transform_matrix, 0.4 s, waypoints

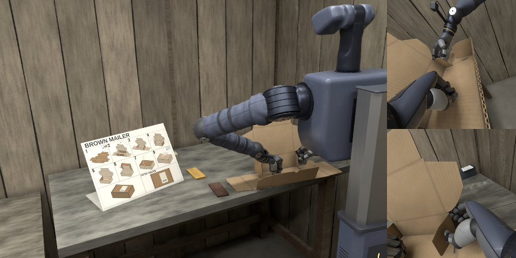R 526 -133 857, 14 83 -54, 99 -17 0, 34, tips 15 29 122, 21 76 125, 4 79 124, -12 80 122, -27 81 109. L 443 26 816, 9 -20 -98, -42 88 -22, 0, tips 14 -48 122, 22 -51 126, 4 -50 124, -12 -51 122, -27 -53 110. Base. Camera -893 744 1522, 93 -22 -30, -24 -97 -4
right matrix: 0.091 0.986 0.138 0.526 0.536 -0.165 0.828 -0.133 0.839 -0.001 -0.544 0.857; gripper: 0.034; thumb: 0.015 0.029 0.122; index: 0.021 0.076 0.125; middle: 0.004 0.079 0.124; ring: -0.012 0.080 0.122; little: -0.027 0.081 0.109
left matrix: -0.902 -0.422 0.088 0.443 -0.431 0.880 -0.198 0.026 0.006 -0.216 -0.976 0.816; gripper: 0.000; thumb: 0.014 -0.048 0.122; index: 0.022 -0.051 0.126; middle: 0.004 -0.050 0.124; ring: -0.012 -0.051 0.122; little: -0.027 -0.053 0.110
base: 0.000 0.000 0.000

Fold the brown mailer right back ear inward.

right matrix: 0.085 0.987 0.135 0.526 0.506 -0.160 0.847 -0.119 0.858 -0.004 -0.514 0.854; gripper: 0.011; thumb: 0.016 0.040 0.120; index: 0.021 0.064 0.123; middle: 0.004 0.069 0.124; ring: -0.013 0.068 0.122; little: -0.027 0.071 0.109
left matrix: -0.902 -0.426 0.076 0.441 -0.432 0.882 -0.186 0.028 0.012 -0.201 -0.980 0.803; thumb: 0.017 -0.063 0.115; index: 0.020 -0.038 0.121; middle: 0.005 -0.044 0.123
